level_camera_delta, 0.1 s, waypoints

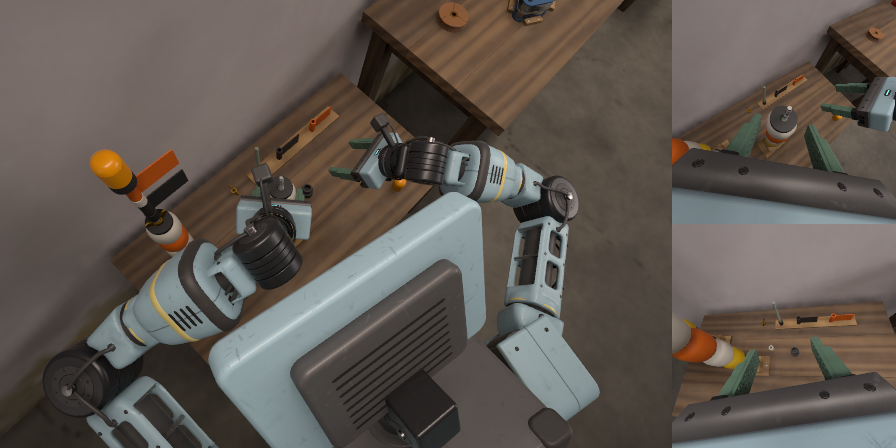R 121 769 405, -59 71 38, 54 0 84, 72. L -15 667 272, 3 71 70, 100 0 -5, 60. Base. Camera 1698, 12 94 31, 99 -13 0

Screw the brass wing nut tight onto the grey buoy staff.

R512501539501500501500 L501446526500502500500 B500500500
